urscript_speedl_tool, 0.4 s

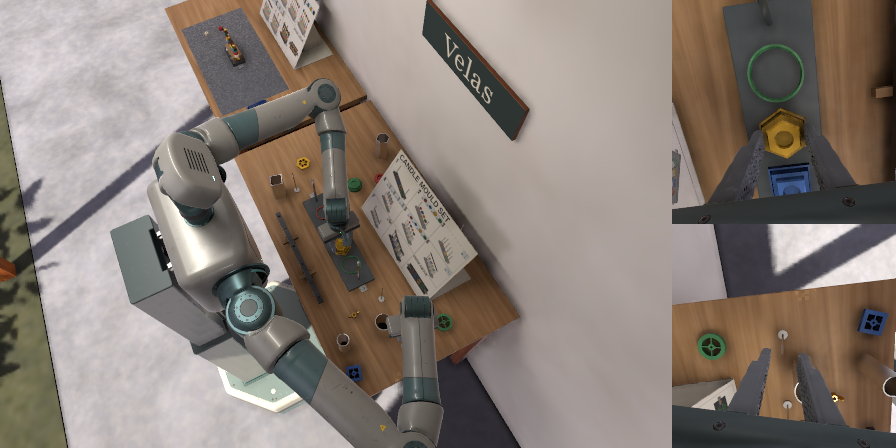R 128 1332 303, 0 100 0, -98 0 -19, 34. L -67 1451 648, 0 100 0, -89 0 -45, 50. Base. Camera 2335, -5 89 45, 100 6 0

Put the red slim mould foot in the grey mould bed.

speedl(in_tool([0.000, 0.000, 0.000, 0.00, 0.00, 0.00]), a=5) # right
rq_move(188) # right
speedl(in_tool([0.000, 0.000, -0.005, 0.00, 0.00, 0.00]), a=5) # left
rq_move(125) # left
set_base([0.000, 0.000, 0.000])
